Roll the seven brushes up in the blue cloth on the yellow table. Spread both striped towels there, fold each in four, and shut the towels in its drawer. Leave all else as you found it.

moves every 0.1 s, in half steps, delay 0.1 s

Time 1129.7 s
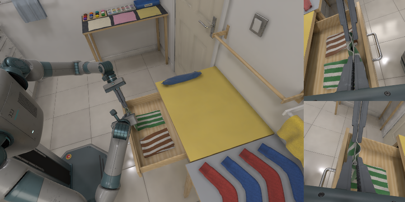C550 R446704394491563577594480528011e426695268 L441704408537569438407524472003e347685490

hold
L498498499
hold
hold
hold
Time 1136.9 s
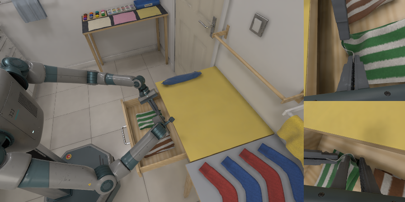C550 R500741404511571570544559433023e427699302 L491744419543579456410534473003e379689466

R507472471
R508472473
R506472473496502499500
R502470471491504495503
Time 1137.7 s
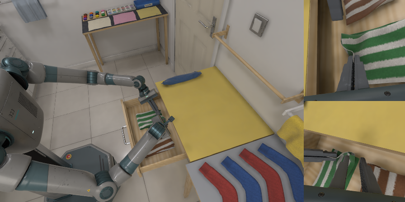C550 R500732395516575564544552427026e428697295 L491744419543579456410534473003e379689466

R463454462477510487500
R461454463476510489500
R460456465476508489500
R463458468478508489500
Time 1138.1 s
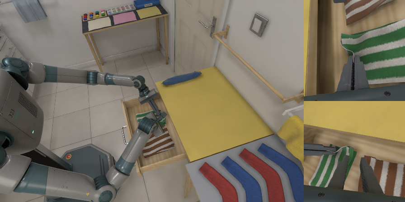C550 R495725389525581553543540419029e428697290 L491744419543579456410534473003e379689466

R469464472480506490500
R474470476483506493504
R482478482
R490488491
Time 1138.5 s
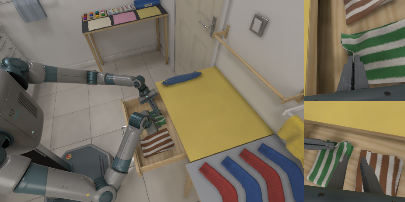C550 R490720385531585543542529414033e429696289 L491744419543579456410534473003e379689466

R495494496498500499497
R498498499498500499500
R498498499
hold
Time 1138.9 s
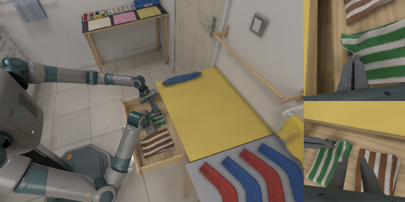C550 R490719384531585541542527413030e430696289 L491744419543579456410534473003e379689466

hold
hold
L500498500500500500515
L502496501500500500512
L502494499
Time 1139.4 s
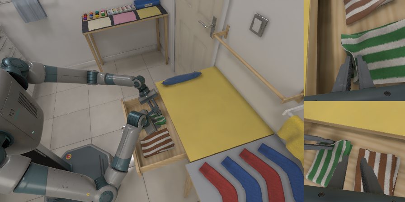C550 R490719384531586541542526413030e430696289 L491744419543579456410534473018e379689466

L504492499
L508490502502498499500
L511488505507498496500
L512486508510496495500
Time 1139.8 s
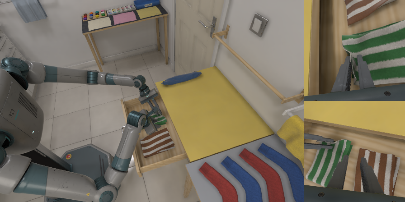C550 R490719384531586541542526413030e430696289 L492743419543579457410535473015e379688466

L514486508512496495500
L514486508512496495505
L515484506512496495500
L509480505511496497497
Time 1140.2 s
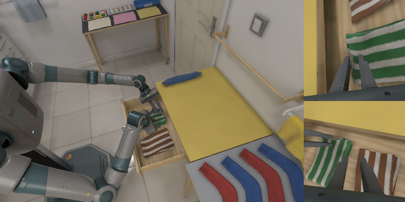C550 R490719384531586541542526413030e430696289 L495741420546580462412539473020e380687466

L501474502508496500500
L491466502510496503500
L485458502509496505500
L477454501511496505500
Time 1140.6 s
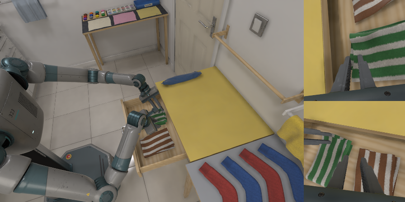C550 R490719384531586541542526413030e430696289 L495737421547582468412540474017e381686466

L471452500510496507504
L461452497512494508500
L455452497512494508505
L451452498514494508500
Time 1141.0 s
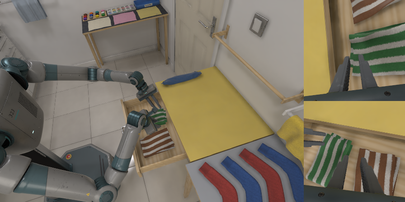C550 R490719384531586541542526413030e430696289 L490729421545586475411538473022e381683470

L449454497514494508500
L449456497514494508500
L449460495512494508500
L453462497512496508500
